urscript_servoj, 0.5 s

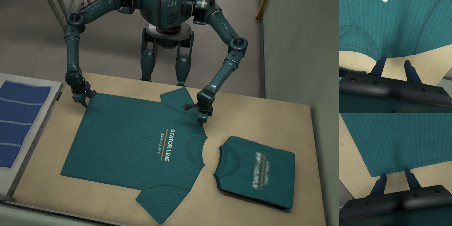R joints 93 35 -111 57 -77 76 -72, 594 -311 870, -1 0 -100, 100 2 -1, 50. L joints 88 40 -99 65 -88 80 -64, 578 312 873, 1 2 -100, -100 -3 -1, 50. Torso joints 365. Base. Camera 1136 254 1934, -47 -9 -88, -20 98 1
servoj([1.6255, 0.6072, -1.9368, 0.9875, -1.3432, 1.3284, -1.2525]) # right
rq_move(140) # right
servoj([1.5415, 0.7036, -1.7254, 1.1386, -1.5354, 1.4029, -1.1097]) # left
rq_move(140) # left
set_torso([0.365])
set_base([0.000, 0.000, 0.0000])

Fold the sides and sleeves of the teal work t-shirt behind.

servoj([1.5999, 0.6012, -1.9365, 0.9650, -1.3466, 1.3088, -1.2679]) # right
servoj([1.5188, 0.6944, -1.7283, 1.1249, -1.5421, 1.3800, -1.1130]) # left
